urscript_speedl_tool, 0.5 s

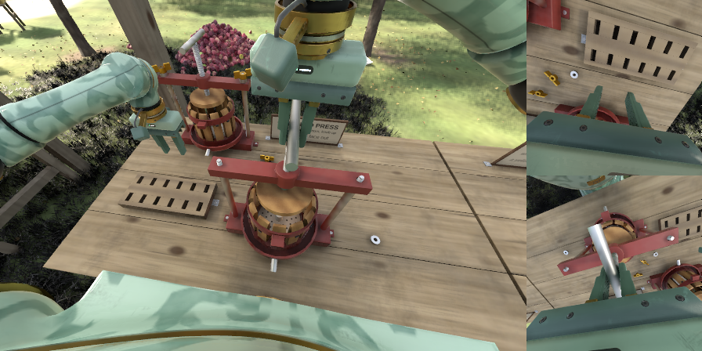R 46 189 211, 1 100 -1, -97 1 23, 18. L -265 387 378, 1 100 0, -99 1 14, 42. Base. Head 9 54. Camera 1367, 0 81 59, 100 0 0

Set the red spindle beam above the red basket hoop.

speedl(in_tool([-0.002, 0.001, 0.022, 0.00, 0.00, 0.00]), a=5) # right
rq_move(255) # right
speedl(in_tool([0.000, 0.000, 0.000, 0.00, 0.00, 0.00]), a=5) # left
rq_move(158) # left
set_base([0.000, 0.000, 0.000])
set_head([0.00, 0.00])
